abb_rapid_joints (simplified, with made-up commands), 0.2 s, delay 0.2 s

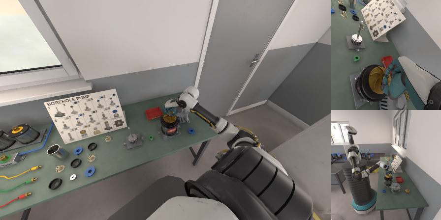R joints 3 51 116 58 -72 -6, 443 -359 172, -1 0 -100, 89 45 -1, 1, tips 17 35 105, 19 58 108, 7 44 63, -10 41 57, -22 42 51. Torso joints 412. Base. Head -35 45. Camera 61 -53 716, 57 -40 -71, -57 -82 0
MoveAbsJ [2.8,50.6,115.5,58.1,-71.7,-6.2], v10, fine, tool0;
g_MoveTo 0.7;
Set_thumb [17.3,35.3,105.5];
Set_index [18.9,57.7,107.9];
Set_middle [6.8,44.3,63.3];
Set_ring [-9.7,41.0,57.0];
Set_little [-21.8,41.7,51.3];
Set_torso [411.7];
Set_base [0.0,0.0,0.0];
Set_head [-35.0,45.0];

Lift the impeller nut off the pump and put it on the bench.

MoveAbsJ [21.2,43.8,96.1,80.1,-97.8,-57.9], v500, fine, tool0;
g_MoveTo 0.5;
Set_thumb [18.7,43.9,101.1];
Set_index [20.4,48.4,102.7];
Set_middle [6.8,44.5,63.3];
Set_ring [-10.6,42.1,55.9];
Set_little [-21.5,41.8,51.1];
Set_base [-0.1,0.0,0.0];
